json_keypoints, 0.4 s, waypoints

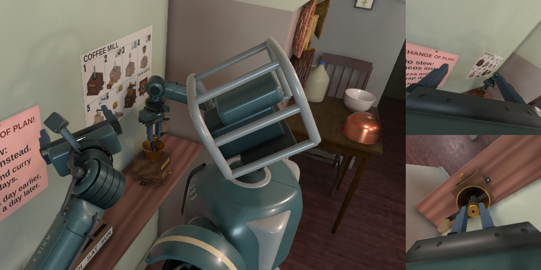R 463 -402 182, 0 0 -100, 36 93 0, 27. L 356 124 538, 74 -67 -7, -62 -73 29, 110. Base. Camera -56 584 901, 27 -81 -53, -92 -37 10
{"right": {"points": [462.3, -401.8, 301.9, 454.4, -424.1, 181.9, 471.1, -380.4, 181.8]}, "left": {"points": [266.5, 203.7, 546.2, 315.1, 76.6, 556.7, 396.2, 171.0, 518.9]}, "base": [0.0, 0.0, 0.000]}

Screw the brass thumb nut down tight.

{"right": {"points": [462.9, -400.2, 301.9, 449.9, -414.9, 181.9, 476.4, -386.8, 181.8]}, "left": {"points": [266.7, 203.9, 546.1, 315.3, 76.8, 556.6, 396.4, 171.2, 518.8]}, "base": [0.0, -0.2, 0.000]}
